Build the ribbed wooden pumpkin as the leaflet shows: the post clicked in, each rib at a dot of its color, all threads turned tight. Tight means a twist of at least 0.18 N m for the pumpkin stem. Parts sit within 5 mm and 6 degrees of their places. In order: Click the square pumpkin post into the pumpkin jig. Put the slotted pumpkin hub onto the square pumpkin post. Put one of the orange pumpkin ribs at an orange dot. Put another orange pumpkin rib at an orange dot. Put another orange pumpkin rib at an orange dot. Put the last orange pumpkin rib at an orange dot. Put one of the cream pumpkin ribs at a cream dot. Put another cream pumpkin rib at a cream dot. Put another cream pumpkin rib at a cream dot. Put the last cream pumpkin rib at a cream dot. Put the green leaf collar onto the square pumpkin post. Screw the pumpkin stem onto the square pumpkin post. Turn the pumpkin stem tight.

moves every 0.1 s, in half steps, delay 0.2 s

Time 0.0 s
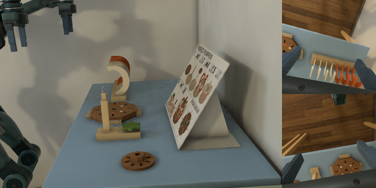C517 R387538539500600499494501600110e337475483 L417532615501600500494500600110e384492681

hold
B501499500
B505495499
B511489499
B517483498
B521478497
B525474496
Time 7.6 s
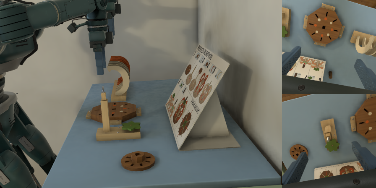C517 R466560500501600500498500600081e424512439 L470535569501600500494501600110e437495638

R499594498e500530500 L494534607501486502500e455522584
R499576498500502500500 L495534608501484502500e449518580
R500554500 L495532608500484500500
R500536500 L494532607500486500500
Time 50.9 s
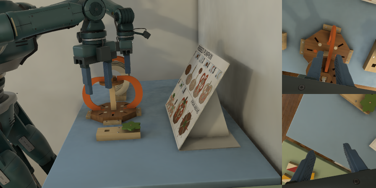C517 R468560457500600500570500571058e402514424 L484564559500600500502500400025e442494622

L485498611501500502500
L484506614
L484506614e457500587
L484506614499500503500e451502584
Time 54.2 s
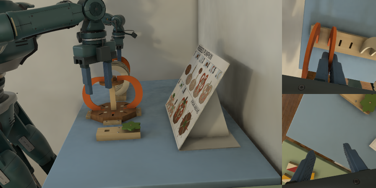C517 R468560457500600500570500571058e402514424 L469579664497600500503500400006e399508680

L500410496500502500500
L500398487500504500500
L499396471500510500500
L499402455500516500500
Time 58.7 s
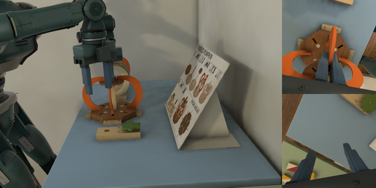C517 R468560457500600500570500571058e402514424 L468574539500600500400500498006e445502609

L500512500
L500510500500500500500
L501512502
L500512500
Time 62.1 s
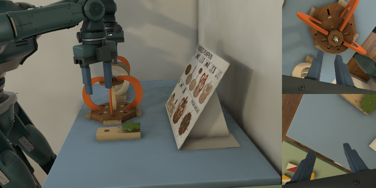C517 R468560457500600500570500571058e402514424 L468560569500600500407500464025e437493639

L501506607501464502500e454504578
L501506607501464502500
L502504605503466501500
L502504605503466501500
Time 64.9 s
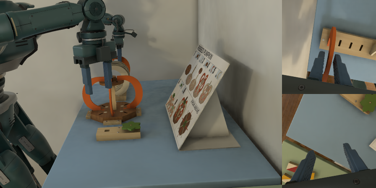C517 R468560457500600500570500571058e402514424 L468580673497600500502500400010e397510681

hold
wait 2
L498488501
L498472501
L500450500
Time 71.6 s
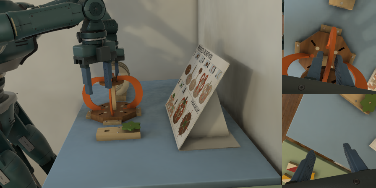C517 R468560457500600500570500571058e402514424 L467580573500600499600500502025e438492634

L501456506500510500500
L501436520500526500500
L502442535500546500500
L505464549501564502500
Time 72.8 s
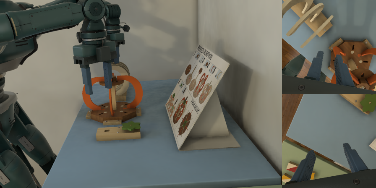C517 R468560457500600500570500571058e402514424 L469565597498600499545500411025e425493657

L502546539500552500500
L500560518500524500500
L499556503
L500542500
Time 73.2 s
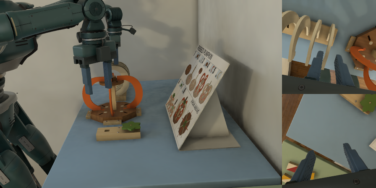C517 R468560457500600500570500571058e402514424 L469572607497600500503500400025e423500662

L502524499
L500510500
hold
L500500500
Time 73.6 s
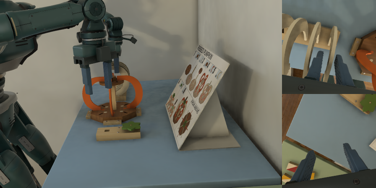C517 R468560457500600500570500571058e402514424 L469580607497600500502500400025e424502661

L500500500500500500476
L501500497
L503500496
hold
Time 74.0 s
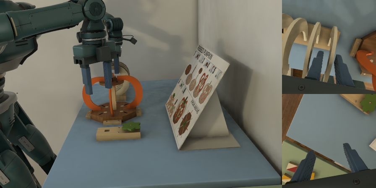C517 R468560457500600500570500571058e402514424 L469580607497600500502500400015e424502661

L502500499
hold
hold
L502490499
L500476500
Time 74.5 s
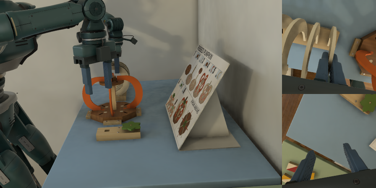C517 R468560457500600500570500571058e402514424 L470580606497600500502500400006e425502661

L500456500e493476499
L500440500
L502418499500502500500
L501402497
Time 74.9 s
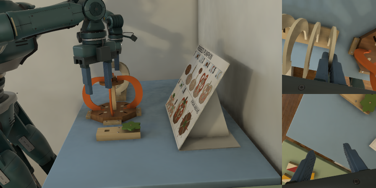C517 R468560457500600500570500571058e402514424 L470573606497600500502500400006e423498661

L505398479500506500500
L508408455500514500500
L514430432500524500500
L520452413500530500500e538470431
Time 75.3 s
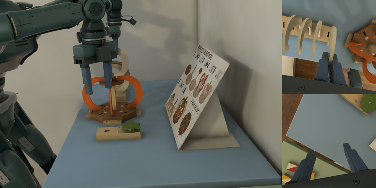C517 R468560457500600500570500571058e402514424 L470553603498600499499499400006e423491658

L522464403499532498500e541474423
L520468400499534498500
L521470401499534498500
L521470401499534498500
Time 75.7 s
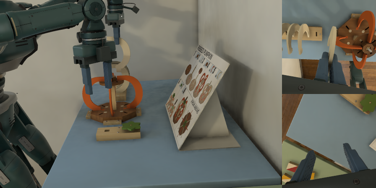C517 R468560457500600500570500571058e402514424 L475543585498600500477500403006e431485643

L521470401498532496500
L521470401498534496500
L521470401499534498500
L521472401499534498500
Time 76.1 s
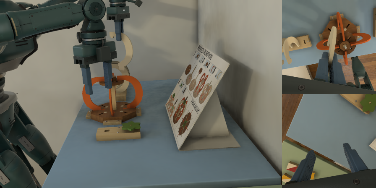C517 R468560457500600500570500571058e402514424 L479536564499600500454500411006e438484623

L517500410499530498500
L512540428499524498500
L508576458499516498500
L500600487e514538502
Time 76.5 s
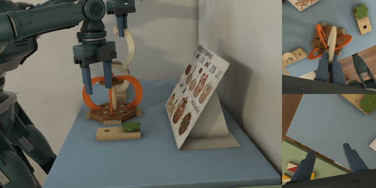C517 R468560457500600500570500571058e402514424 L483534544500600500434500424006e441488604

L493610504e515538519
L489610510e514540522
L487600514
L484584517
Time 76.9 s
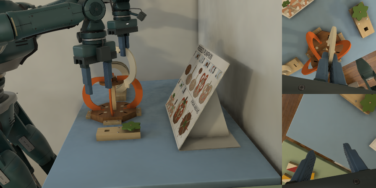C517 R468560457500600500570500571058e402514424 L483555541501600500431500428006e444496606

L486562516
L490540507
L496522502
L500510500
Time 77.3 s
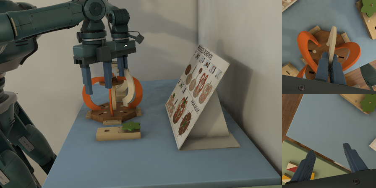C517 R468560457500600500570500571058e402514424 L480571544501600500431500428006e445502609

hold
hold
hold
L500502500
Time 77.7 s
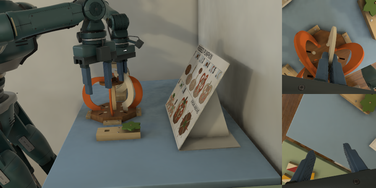C517 R468560457500600500570500571058e402514424 L480573544501600500431500428006e445502609

L497506499497502499500
L497510499
L498510501
L500510500
L500510500
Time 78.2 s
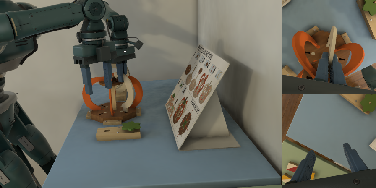C517 R468560457500600500570500571058e402514424 L480575544501600499430500428006e446503610

L500512500
L500512500
L500512500
L500512500
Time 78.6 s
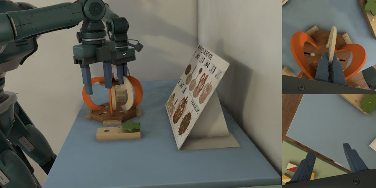C517 R468560457500600500570500571058e402514424 L480578544501600499430500428006e446505610

L500512500
L500510500
L500506500
L500504500
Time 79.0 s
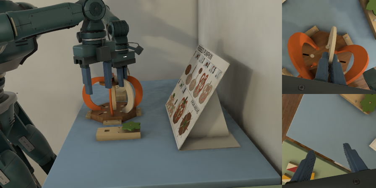C517 R468560457500600500570500571058e402514424 L480580544501600499430500428006e446506610

hold
hold
L500500500
hold
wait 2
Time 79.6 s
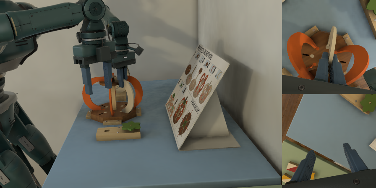C517 R468560457500600500570500571058e402514424 L480580544501600499430500428006e446506609

L500500500500500500519
hold
hold
hold
hold
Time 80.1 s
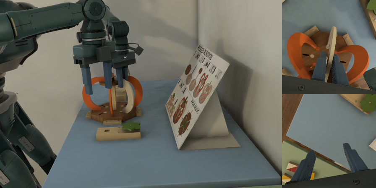C517 R468560457500600500570500571058e402514424 L480580544501600499430500428022e446506609

L500486500
L500468500
L501440502
L499418507500498500500
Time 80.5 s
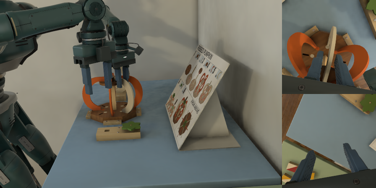C517 R468560457500600500570500571058e402514424 L480578544501600499430500428025e446504610

L497420533500490500500
L493440564501480502500
L489470587501472502500
L487494597501468502500
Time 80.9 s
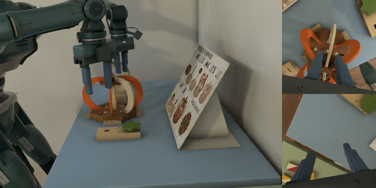C517 R468560457500600500570500571058e402514424 L479563549501600499434500425025e443496617

L487506601502468504500
L487508601502468504500
L488508603501468502500e466494583
L487508601501468502500e460492579
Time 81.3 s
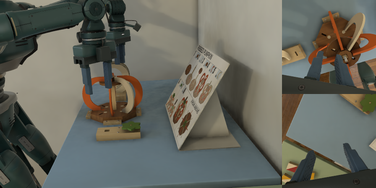C517 R468560457500600500570500571058e402514424 L476561569500600499453499412025e438494636

L487508601501468502500
L486510599502468504500
L487508601502468504500
L488510599501468502500
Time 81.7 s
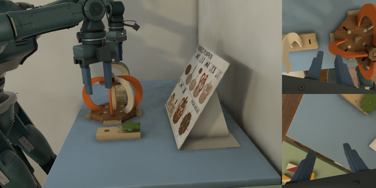C517 R468560457500600500570500571058e402514424 L473563591499600499475499403025e429494653

L487522592503470501500
L489538582503474501500
L493554551501484502500
L498564521e501520506
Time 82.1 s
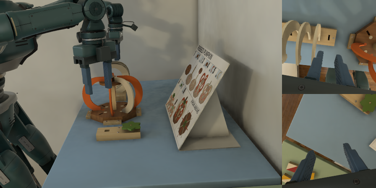C517 R468560457500600500570500571058e402514424 L470567611498600500497499400025e419498665

L502556504
L502538499
L500520500
hold
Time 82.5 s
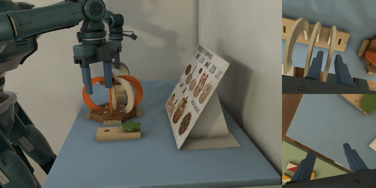C517 R468560457500600500570500571058e402513424 L470578616497600499502500400025e420502666

L499500498
hold
hold
hold
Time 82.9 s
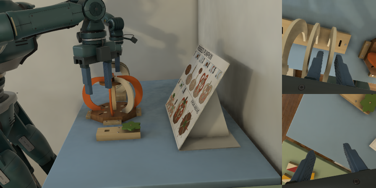C517 R468560457500600500570500571058e402513424 L469580616497600500502500400025e420502666

L500500500500500500476
hold
hold
hold
hold
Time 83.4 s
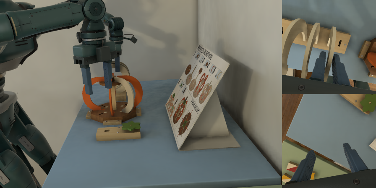C517 R468560457500600500570500571058e402513424 L469580616497600500502500400010e420502666

hold
L500492500
L500478500
L500460500
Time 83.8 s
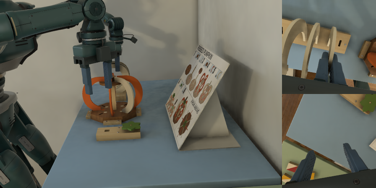C517 R468560457500600500570500571058e402513424 L469579616497600500502500400006e420502666

L499444498
L499426494500506500500
L497410481500516500500
L492406468500528500500e499460485
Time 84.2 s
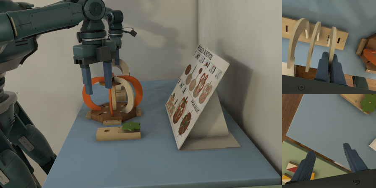C517 R468560457500600500570500571058e402513424 L469568615498600499500499400006e418498667

L490412454500540500500e506458477
L486428442498552501500
L484446434498560501500
L482460426497566499500
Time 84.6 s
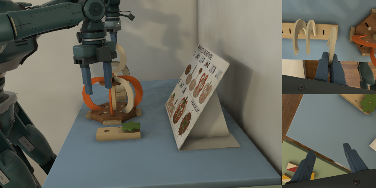C517 R468560457500600500570500571058e402513424 L467550606498600500473499404006e419490662

L480472422497568499500
L480478422497570499500
L480480422497570499500e527484452
L480480422497570499500
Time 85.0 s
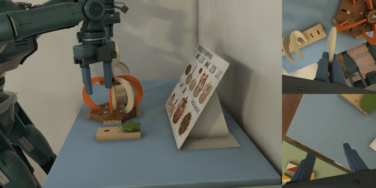C517 R468560457500600500570500571058e402513424 L463543590498600500430499429006e425487654

L482478422499568498500
L482478422499570498500
L480478422497570499500
L480478422498570501500
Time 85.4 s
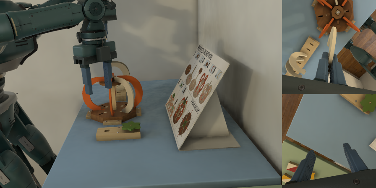C517 R468560457500600500570500571058e402514424 L460538573499600500404499473006e431484643

L482478422500570500500
L481484420499570498500e520492434
L480492422499570498500e517496433
L481506424499570498500e518508434
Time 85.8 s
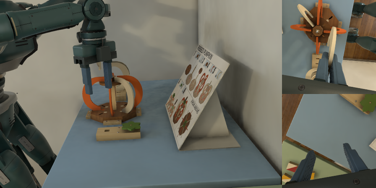C517 R468560457500600500570500571058e402514424 L456534557500600500403500524006e436484629

L484530430497566499500e521522440
L489558445497552499500
L496586471500532500500
L503604492500514500500
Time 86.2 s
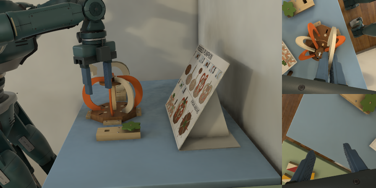C517 R468560457500600500570500571058e402513424 L452540542501600499424501565006e440487617

L506612503
L510604511
L515588517
L515566517
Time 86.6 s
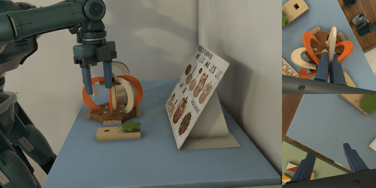C517 R468560457500600500570500571058e402514424 L454562542500600500428500570006e444499616

L508546512
L502526504
L500512500
hold
